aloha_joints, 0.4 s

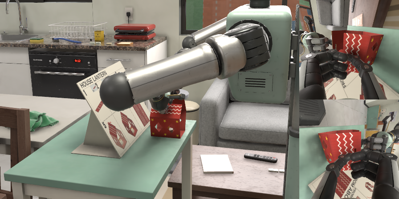R joints -45 98 22 117 -33 42 41, 395 -244 133, -2 84 -54, 0 54 84, 0, tips 0 0 146, 23 11 108, 0 11 108, -23 11 108. L joints 73 32 -95 120 -27 -9 73, 393 -147 128, 1 -84 -54, -1 54 -84, 0, tips 0 0 145, 23 -11 108, 0 -11 108, -23 -11 108. Torso joints 687. Base. Camera -13 1349 597, 29 -92 -27, -96 -30 -2
[1.269, 0.565, -1.657, 2.094, -0.465, -0.155, 1.267, 0.00, 0.000, 0.000, 0.145, 0.023, -0.011, 0.108, 0.000, -0.011, 0.108, -0.023, -0.011, 0.108, -0.792, 1.702, 0.376, 2.044, -0.567, 0.741, 0.720, 0.00, 0.000, 0.000, 0.146, 0.023, 0.011, 0.108, 0.000, 0.011, 0.108, -0.023, 0.011, 0.108, 0.687, 0.000, 0.000, 0.000]

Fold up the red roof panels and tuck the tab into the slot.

[1.274, 0.528, -1.672, 2.072, -0.452, -0.168, 1.274, 0.00, 0.000, 0.001, 0.146, 0.023, -0.011, 0.108, 0.000, -0.012, 0.108, -0.023, -0.011, 0.108, -0.817, 1.723, 0.381, 2.061, -0.523, 0.721, 0.747, 0.00, 0.000, 0.000, 0.145, 0.023, 0.011, 0.109, 0.000, 0.011, 0.108, -0.023, 0.011, 0.109, 0.688, 0.000, 0.000, 0.000]
